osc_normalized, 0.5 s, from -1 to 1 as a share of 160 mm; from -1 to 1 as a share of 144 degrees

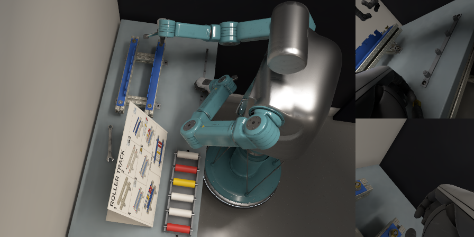R 599 -177 923, 0 0 -100, 43 -90 0, 12, tips 17 27 107, 17 66 108, 6 43 74. L 335 -66 775, 0 0 -100, -98 21 0, 2, tips 18 -34 105, 18 -58 107, 6 -44 72. Base. Camera 167 811 2365, 13 -40 -91, -92 -39 4

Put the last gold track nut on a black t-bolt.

[0.000, 0.000, 0.000, 0.000, 0.000, 0.000, 0.75, 0.000, 0.000, 0.000, 0.000, 0.000, 0.000, 0.000, 0.000, 0.000, 0.057, 0.046, 0.152, 0.000, 0.000, 0.010, 1.00, -0.004, -0.013, -0.001, 0.000, 0.008, -0.003, 0.001, -0.001, -0.032, 0.000, 0.000, 0.000]
